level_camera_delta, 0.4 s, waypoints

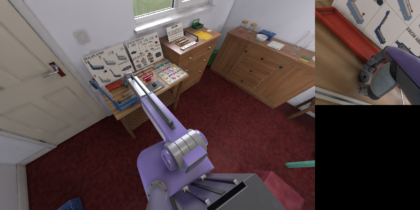R -319 806 763, 0 100 0, -61 0 79, 34, tips 15 23 122, 24 72 123, 6 73 123, -9 32 78, -18 32 70. Base. Camera 831, 0 84 55, 100 0 0

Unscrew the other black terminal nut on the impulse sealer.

R501448495500500500501t500500500i500499500m500499500r499500499l500500500 B500499500
